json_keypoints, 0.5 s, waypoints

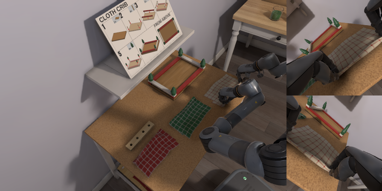R 511 -328 32, -3 0 -100, 98 21 -3, 0, tips 17 36 124, 24 50 125, 6 48 125, -14 43 57. L 469 -128 32, -5 2 -100, -99 -16 4, 0, tips 16 -37 124, 24 -53 125, 6 -50 126, -14 -43 56. Base. Camera 106 648 1058, 54 -33 -77, -61 -79 -9
{"right": {"points": [514.2, -328.1, 151.9, 501.3, -330.5, 32.2, 520.9, -326.3, 31.7], "thumb": [16.9, 35.5, 123.9], "index": [23.7, 49.7, 124.7], "middle": [5.6, 47.6, 124.9], "ring": [-13.5, 42.6, 56.5]}, "left": {"points": [474.6, -130.7, 151.6, 459.1, -129.3, 32.2, 478.9, -126.2, 31.3], "thumb": [16.3, -37.4, 124.2], "index": [24.0, -53.2, 125.3], "middle": [5.6, -50.0, 126.2], "ring": [-13.6, -42.7, 56.2]}, "base": [0.0, 0.0, 0.000]}

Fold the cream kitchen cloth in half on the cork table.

{"right": {"points": [509.6, -329.0, 154.4, 482.7, -334.5, 35.0, 530.3, -324.3, 33.8], "thumb": [16.9, 21.0, 123.3], "index": [25.8, 69.3, 125.5], "middle": [5.6, 72.7, 125.2], "ring": [-13.5, 41.4, 64.8]}, "left": {"points": [470.8, -130.7, 154.5, 440.9, -131.5, 35.8, 489.4, -123.9, 33.6], "thumb": [16.9, -21.0, 124.0], "index": [25.6, -71.4, 125.6], "middle": [5.6, -71.9, 125.3], "ring": [-13.5, -40.5, 63.5]}}
